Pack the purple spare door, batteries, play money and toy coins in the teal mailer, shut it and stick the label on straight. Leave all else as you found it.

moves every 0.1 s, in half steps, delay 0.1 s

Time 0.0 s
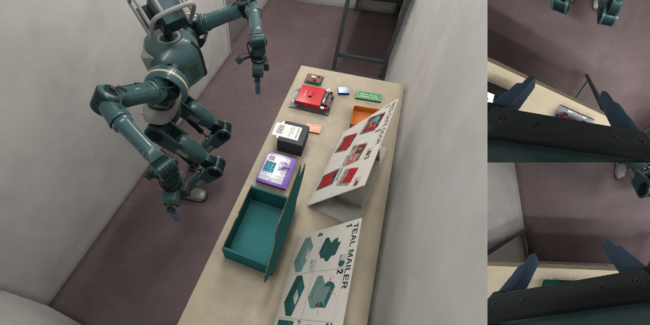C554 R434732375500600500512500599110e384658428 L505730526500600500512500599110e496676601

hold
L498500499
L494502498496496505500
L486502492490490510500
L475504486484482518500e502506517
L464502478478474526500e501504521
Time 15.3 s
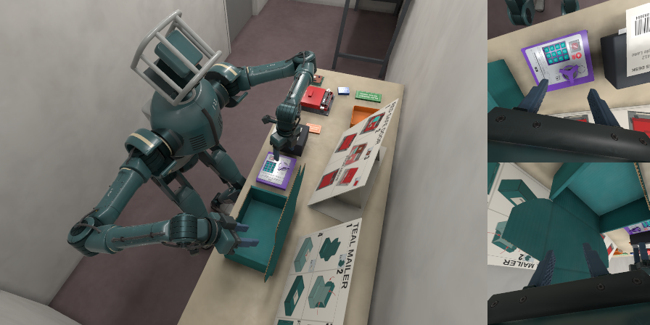C554 R494705332569569522450524583044e386691329 L526735428500600500578500563069e550685499

R468546460511468517500
R468544460511470517500
R472542463511472517500
R476538467510474515500e542494494
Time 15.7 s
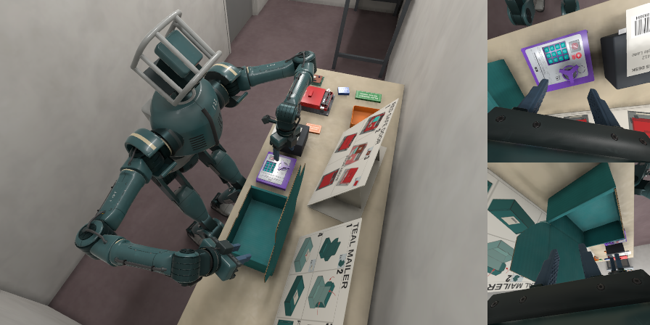C554 R488715323553573542430510571035e391693327 L526735428500600500578500563069e550685499

R480530474507478510500e536494495
R485518480505486506500e525500496
R491510491502494504500
hold
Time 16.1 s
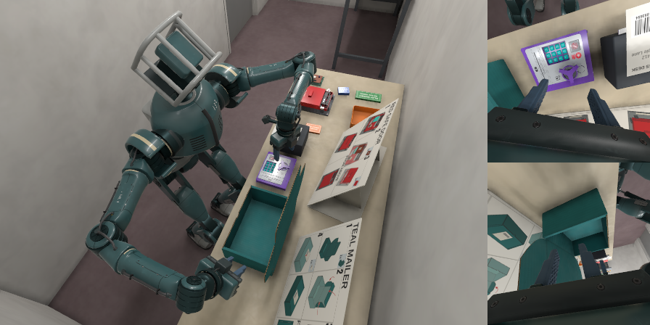C554 R484721318540574555419500559035e399692326 L526735428500600500578500563069e550685499

hold
hold
L500520500
L498542501500502500500
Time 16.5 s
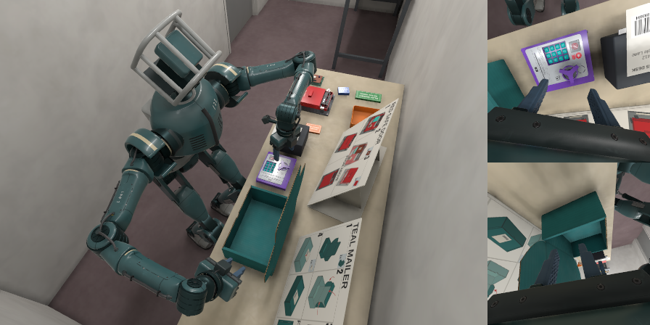C554 R483722317539574554419500559035e399692326 L526735428500600500578500563069e550685499

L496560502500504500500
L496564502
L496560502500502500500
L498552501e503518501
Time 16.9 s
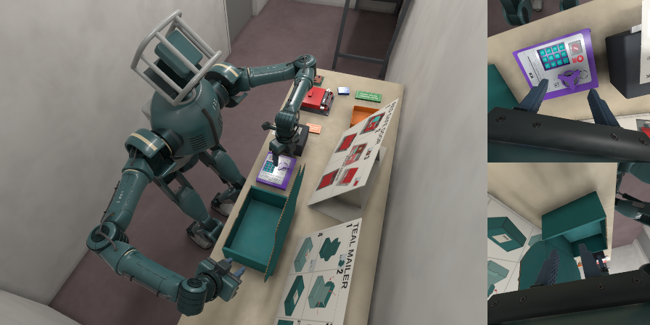C554 R483721317539574554419500559035e399692326 L526748428500600500579500561069e551692499

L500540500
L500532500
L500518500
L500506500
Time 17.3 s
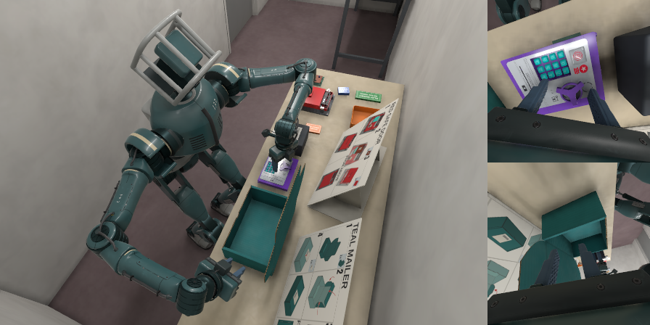C554 R483721317539574554419500559035e399692326 L525755428500600500579500561069e552694499

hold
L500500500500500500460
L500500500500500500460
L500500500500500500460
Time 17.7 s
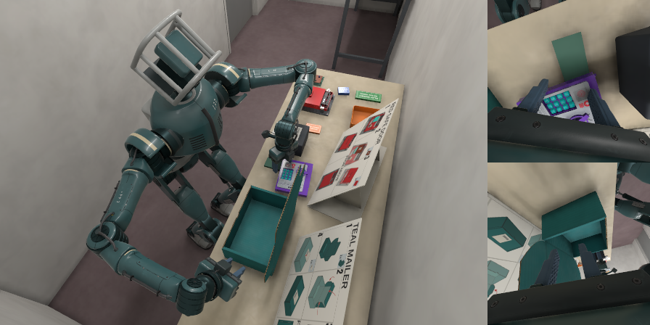C554 R483721317539574554419500559035e399692326 L525756428500600500579500561069e552695499

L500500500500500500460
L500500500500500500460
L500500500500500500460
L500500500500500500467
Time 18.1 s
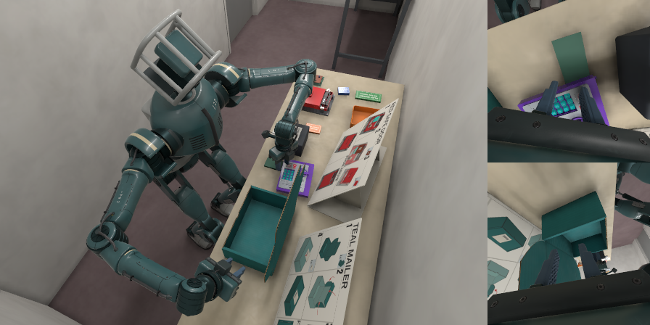C554 R483721317539574554419500559035e399692326 L526756428500600500579500561033e552695499

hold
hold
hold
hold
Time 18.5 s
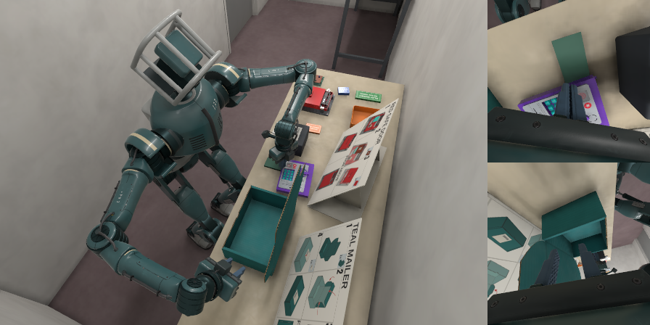C554 R483721317539574554419500559035e399692326 L526756428500600500579500561000e552695499

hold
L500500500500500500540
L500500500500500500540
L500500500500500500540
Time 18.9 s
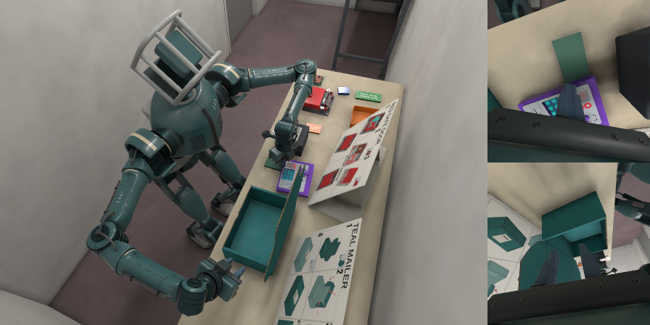C554 R483721317539574554419500559035e399692326 L526756428500600500579500561002e552695499

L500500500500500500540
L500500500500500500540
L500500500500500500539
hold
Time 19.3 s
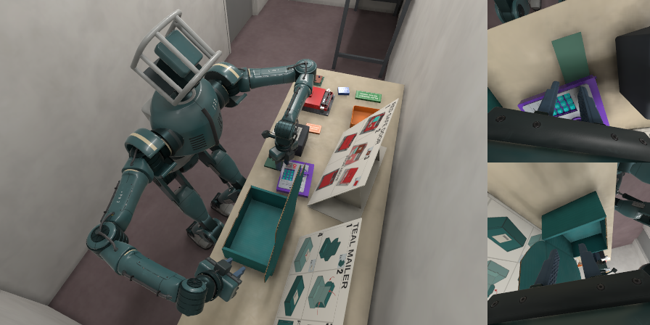C554 R483721317539574554419500559035e399692326 L526756428500600500579500561038e552695499

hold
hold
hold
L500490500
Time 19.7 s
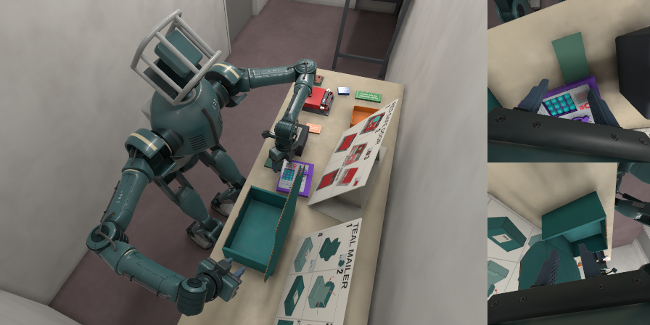C554 R483721317539574554419500559035e399692326 L526756428500600500579500561068e552695499

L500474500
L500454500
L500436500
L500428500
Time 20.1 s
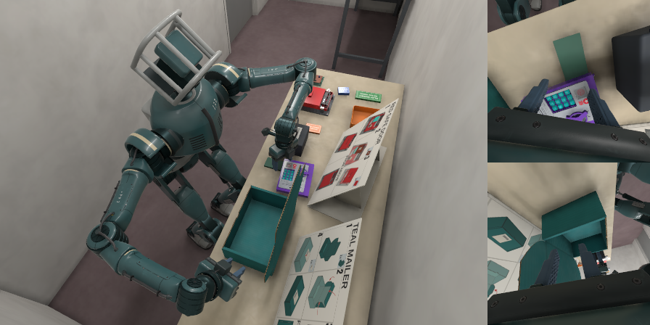C554 R483721317539574554419500559035e399692326 L525751428500600500579500561068e551692499

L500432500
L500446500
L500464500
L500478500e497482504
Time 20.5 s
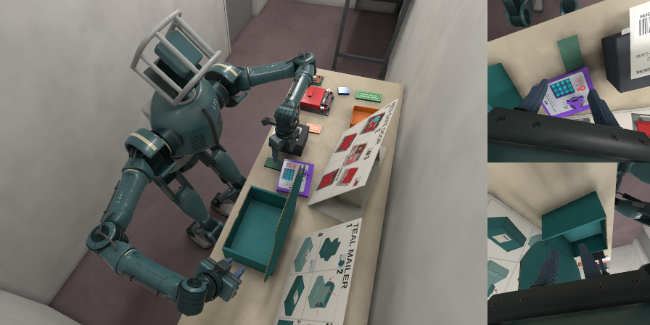C554 R483721317539574554419500559035e399692326 L526736428500600500579500561068e551686499

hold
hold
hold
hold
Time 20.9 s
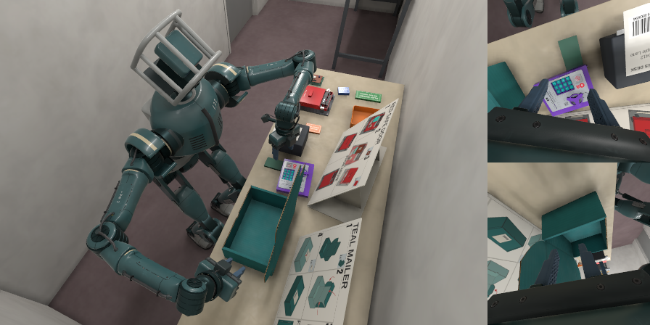C554 R483721317539574554419500559035e399692326 L526735428500600500579500561068e550684499

hold
L521500489500498500500
L544500477500494500500
L566500466500490500500
L574500464500490500500
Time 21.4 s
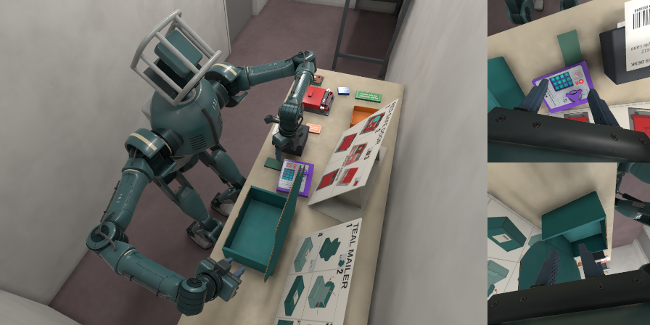C554 R483721317539574554419500559035e399692326 L531735425500600500577500563068e550685497

L565500469500492500500
L546500476499494498500
L525500487499496498500
hold
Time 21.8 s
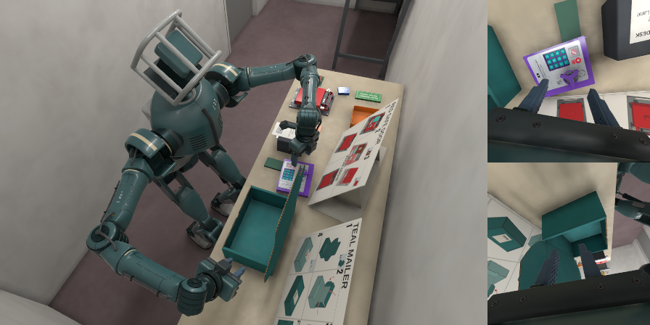C554 R483721317539574554419500559035e399692326 L543735420500600501574500567068e551686494

hold
hold
hold
L500520500
